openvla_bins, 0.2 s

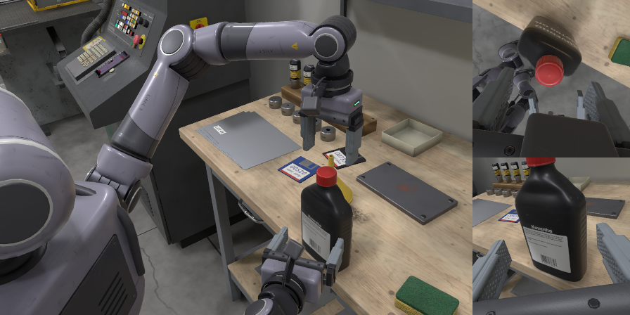R 136 155 774, 44 -43 79, 89 13 -43, 94. L 173 -15 784, 10 83 55, 75 30 -59, 80. Camera 712, -10 -83 -55

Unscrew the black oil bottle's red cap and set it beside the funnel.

129 131 132 136 126 132 255 128 128 128 128 128 128 217
